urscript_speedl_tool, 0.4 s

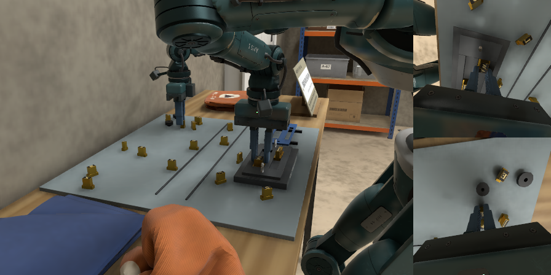R -83 323 1053, 0 100 -1, 23 1 97, 8. L 116 308 731, 0 100 1, -94 0 34, 16. Base. Camera 355, 0 34 94, 100 1 0

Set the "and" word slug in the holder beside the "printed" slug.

speedl(in_tool([0.000, 0.000, 0.000, 0.00, 0.00, 0.00]), a=5) # right
rq_move(239) # right
speedl(in_tool([0.000, 0.000, 0.000, 0.00, 0.00, 0.00]), a=5) # left
rq_move(183) # left
set_base([0.000, 0.000, 0.000])
